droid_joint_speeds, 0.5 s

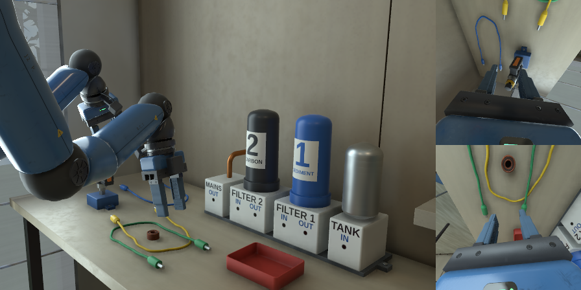R joints -28 21 86 -13 -111 103, 513 -40 100, 4 -21 -98, 98 19 0, 46. L joints -2 10 121 -15 -109 76, 524 258 214, 37 24 -90, -93 18 -33, 46. Torso joints 777. Base. Camera 5 -751 410, 66 73 -19, 74 -67 1

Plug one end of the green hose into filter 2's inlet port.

[0.01, -0.03, 0.05, 0.01, 0.00, -0.01, 0.51, -0.03, -0.01, 0.02, -0.02, -0.02, 0.01, 0.51, 0.000, 0.104, 0.123, -0.269]
